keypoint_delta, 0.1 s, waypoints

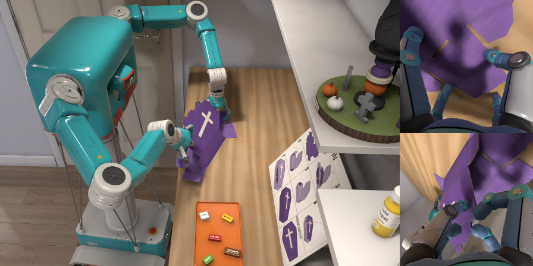R -28 903 965, 42 74 52, -85 12 52, 6, tips 0 1 123, 19 0 91, 0 20 90, -19 0 91. L 76 987 1228, 2 100 2, -96 1 26, 68, tips 0 41 122, 77 0 121, 0 -40 121, -76 0 121. Base. Camera 998, 0 66 75, 100 -1 0

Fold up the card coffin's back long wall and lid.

R500500500495500503503499498t500501499i500500500m500500501r501500501 L496509499518501499490499508t500483497i499500501m500524493r500500500 B499500500
